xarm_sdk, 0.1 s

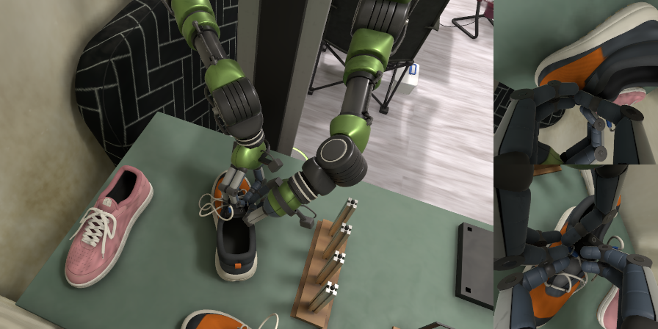R 462 13 108, 66 1 -75, 64 -53 56, 14, tips 0 -17 130, 12 15 130, -12 14 131. L 461 37 104, -11 -54 -83, 91 -39 14, 0, tips 0 7 129, 12 -5 130, -12 -7 131. Base. Camera 810 71 790, -55 -8 -83, -22 98 4
right.set_servo_cartesian([462.2, 12.8, 108.1, 143.6, -20.8, 64.9])
right.set_gripper_position(94)
right.move_thumb(0.0, -16.7, 130.0)
right.move_index(11.5, 14.6, 130.5)
right.move_middle(-11.5, 14.3, 130.8)
left.set_servo_cartesian([461.2, 36.7, 103.7, 170.8, 32.5, 61.7])
left.set_gripper_position(0)
left.move_thumb(0.0, 6.7, 128.9)
left.move_index(11.5, -5.1, 129.8)
left.move_middle(-11.5, -6.9, 130.7)
base.move(0.0, 0.0, 0.0)

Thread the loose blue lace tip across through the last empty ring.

right.set_servo_cartesian([462.3, 11.4, 108.9, 143.6, -20.8, 64.8])
right.set_gripper_position(98)
right.move_thumb(0.0, -17.0, 130.8)
right.move_index(11.5, 13.9, 130.9)
right.move_middle(-11.5, 14.1, 131.1)
left.set_servo_cartesian([460.8, 40.9, 103.8, 172.5, 30.4, 63.1])
left.move_thumb(0.0, 5.5, 128.3)
left.move_index(11.5, -4.7, 129.6)
left.move_middle(-11.5, -5.7, 130.6)
base.move(-0.1, 0.1, 0.0)
